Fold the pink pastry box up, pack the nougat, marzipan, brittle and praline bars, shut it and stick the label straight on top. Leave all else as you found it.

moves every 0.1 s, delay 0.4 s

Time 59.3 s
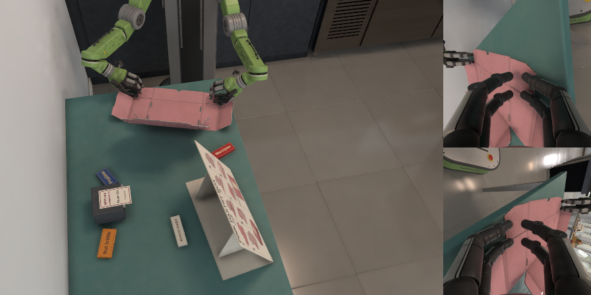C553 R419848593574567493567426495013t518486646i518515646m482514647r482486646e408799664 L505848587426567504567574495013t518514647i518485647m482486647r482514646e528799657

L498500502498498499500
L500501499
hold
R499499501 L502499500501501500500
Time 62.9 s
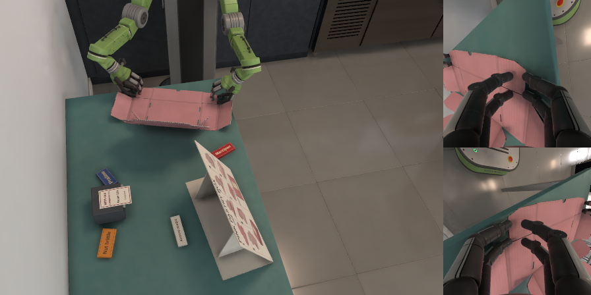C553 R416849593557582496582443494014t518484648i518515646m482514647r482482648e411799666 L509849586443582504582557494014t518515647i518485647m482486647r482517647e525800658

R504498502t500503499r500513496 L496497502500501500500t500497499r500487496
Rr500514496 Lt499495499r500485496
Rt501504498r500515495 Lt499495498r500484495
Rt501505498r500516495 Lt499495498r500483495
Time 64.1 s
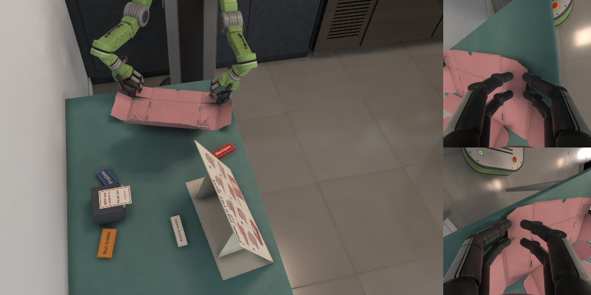C553 R417845593547588497588452493012t519484647i518512645m482511645r482480647e413798667 L507845586452588503588548494014t518515647i518485647m482486647r482518648e524798659

R518493500501500524500t500497502i500508503m500508503r500502500 L482493501499500476500t500499500r500493498
R513491500501500522500 L486491501499500478500t500502501r500509504
R501487501500500511500r500495502 L499487501499500489500t500503501r500514506
R487485502499500496500 L513485500500500505500
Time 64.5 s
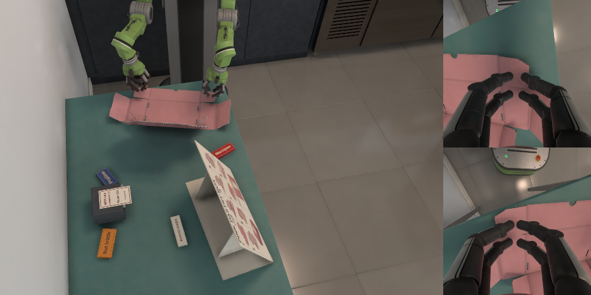C553 R423841593515599499599485493001t518490645i518507644m482506644r482488645e419796668 L502841587485599501599515493011t518512646i518485647m482486647r482505643e519797661

R479495502499500478500 L522496501502500523500
R476508502499500465500 L525508501502500535500
R475517502499500459500 L524516500502500541500
R477520501498500459500 L522520499501500541500r500501500e524509492
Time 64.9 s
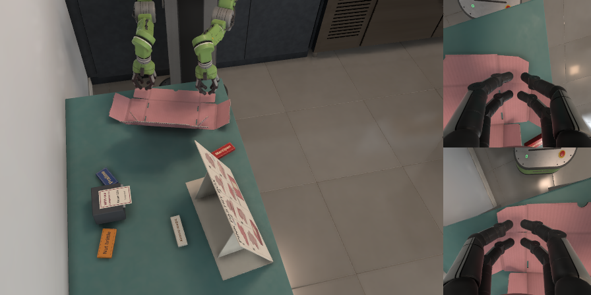C553 R425837592492600501599508493012t518486647i518514646m482513647r482487646e424794666 L500837587508600499599492493013t518514647i518485647m482486647r482510645e513794660

R485524500498500464500e485505495 L515524499501500536500e522512489
R494525501498500471500 L506525500501500529500
R507515501499500481500 L493515501500499519500
R517504501499501490500 L483505503499498510500
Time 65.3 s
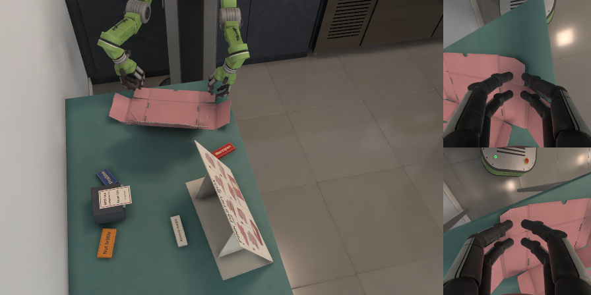C553 R416840593542591498590458493013t518486647i518515646m482514647r482486646e415794667 L508840587457590504590543493013t518514647i518485647m482486647r482514647e522794660

R518498505496505498500 L482498507496495502500
R514496509492510503500e518515534 L486496510492491498500e493505516
R512495510490512505500 L489495511490489496500
R511495509491511504500 L491495511490488496500
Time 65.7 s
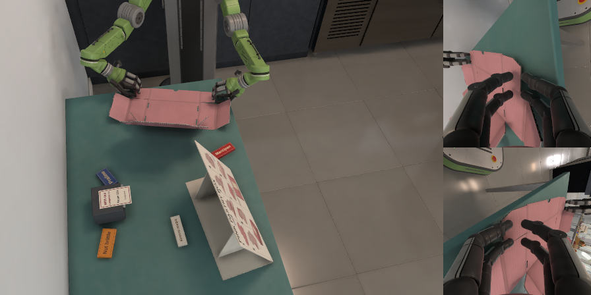C553 R417848592573569495568427495013t518486647i518515646m482514647r482486646e407796664 L508848586427568505568573495013t518514647i518485647m482486647r482515647e529798655

R506497506495507502500 L494496507494492498500
R502499502
R500500499500500500500 L499501499500500500500
L500501499
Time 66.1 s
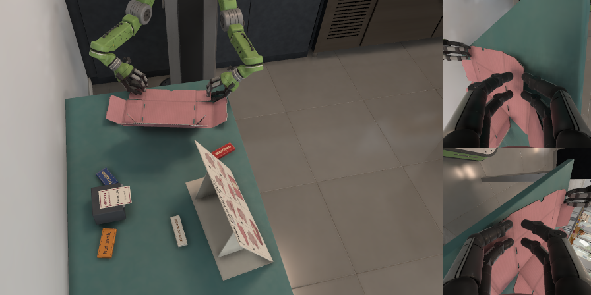C553 R423846595568570477571430493013t518486647i518515646m482514647r482486646e414801676 L502846589429570488571571496014t518515647i518485647m482486647r482515647e524801668

hold
hold
R488494498500499501500 L501498502505502496500
R476490492502497502500 L503497501510504491500
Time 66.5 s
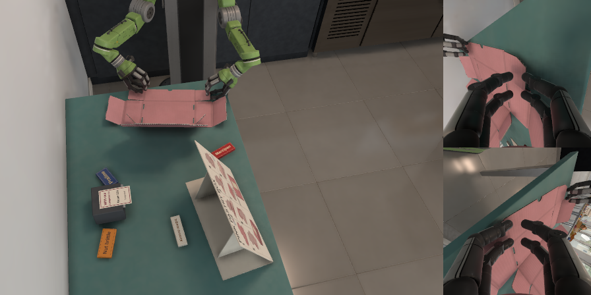C553 R424846595566570473571430493013t518486647i518515646m482514647r482486646e417802681 L501846590431570482572570497014t518515647i518485647m482486647r482515647e522802675

R470494486506491504500 L503496499511504489500
R469500484508486507500 L502498499509504488500
R470503484509485510500 L500502500506503486500
R474503487509486512500 L499505501503501485500
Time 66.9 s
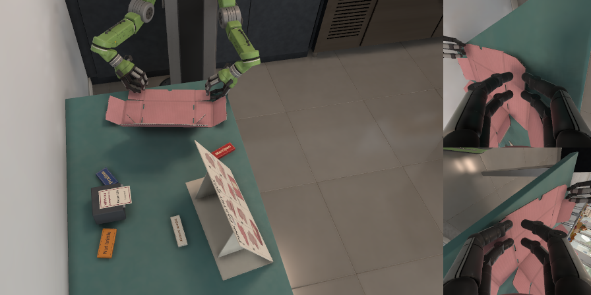C553 R420844595565571474572431493013t518486647i518515646m482514647r482486646e416802680 L502846591433574487574567499014t518515647i518485647m482486647r482515647e522801673

R486505494505492517500 L498506502501500488500
R498509499501498522500 L498506502500500493500
R505511502499500520500 L499507502
R506510502499500514500 L500507501500500499500
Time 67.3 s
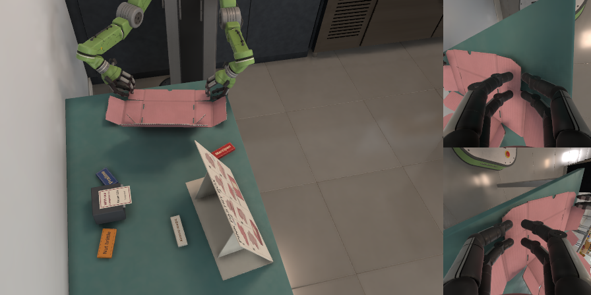C553 R407845589561579496579439500013t518486647i518515646m482514647r482486646e406795662 L503846590449586499586551502013t518515647i518485647m482486647r482515647e522798667

R504507501499500507500 L500504500
L499503500
Lt500503501
Rt500497501
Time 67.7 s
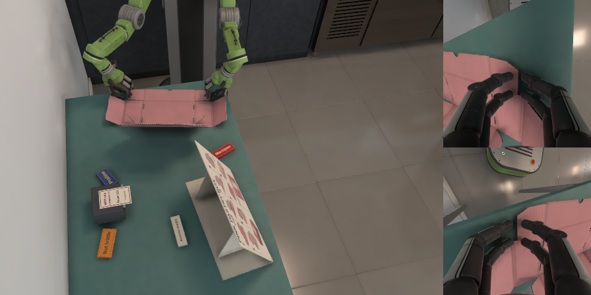C553 R405849588538593501593462502013t518486647i518515646m482514647r482486646e409796659 L502849591457590499590543502012t518513646i518485647m482486647r482515647e521799668

Rt500496502 Lt500504502
R501502501500500498500t500495502r500498501 L499502501r500502501
R502502502500500492500 L497502501500500502500t500505502
R502501502501501488500t500494502r500498501 L496502501499500504500
